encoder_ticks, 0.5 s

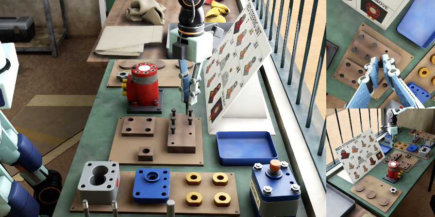R joints 19 42 2 84 -1 55 -51, 568 -174 963, -1 1 -100, 56 -83 -2, 12. Torso joints 401. Base. Camera 314 -1095 1527, 16 83 -53, 98 -21 -2
2267,2524,2068,3003,2037,2673,1465,12,401,0,0,2048

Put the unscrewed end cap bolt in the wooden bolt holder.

2273,2559,2055,2984,2044,2652,1492,7,401,0,0,2048
